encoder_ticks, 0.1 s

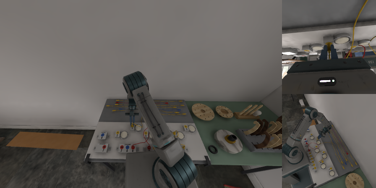R joints -28 53 -11 99 25 71 5, 405 188 63, -66 5 -75, -9 -100 1, 11. Torso joints 567. Base. Camera 6 144 783, 72 -5 -69, -7 -100 0
1729,2652,1918,3178,2335,2857,2109,11,567,0,0,2048

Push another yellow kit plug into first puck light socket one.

1730,2650,1919,3178,2336,2858,2107,0,568,0,0,2048
